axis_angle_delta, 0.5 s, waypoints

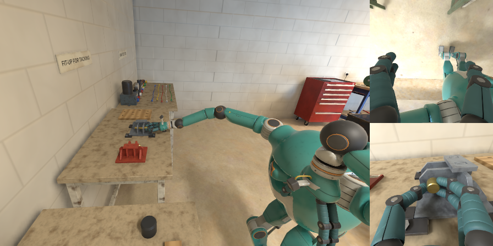R 812 -543 44, 98 -4 -17, -4 -100 -1, 14, tips 0 -14 145, 12 17 146, -12 16 145. L 335 307 224, 0 0 -100, 0 -100 0, 126, tips 0 75 145, 12 -74 147, -12 -74 147. Base. Camera 697 572 619, -12 -90 -43, -99 11 5

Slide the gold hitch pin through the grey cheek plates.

right position: 0.5 0.0 0.0; rotation: -0.11 -0.99 -0.10 0.1; gripper: 0.1; thumb: 0.0 2.2 -1.0; index: 0.0 -2.1 -0.9; middle: 0.0 -1.8 -0.7
left position: 0.0 0.0 0.0
base: 0.0 0.0 0.0
